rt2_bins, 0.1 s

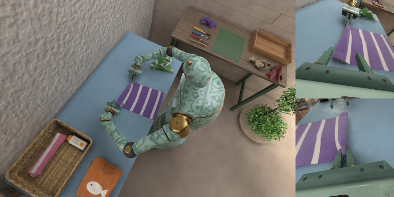R 533 -121 19, 0 86 -51, 100 3 5, 11. L 535 137 67, -1 -88 -48, -100 0 2, 70. Base. Camera 268 528 1148, 5 -44 -90, -93 -35 12

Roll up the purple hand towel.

0 128 128 128 128 128 128 243 128 127 127 130 127 127 92 128 128 128
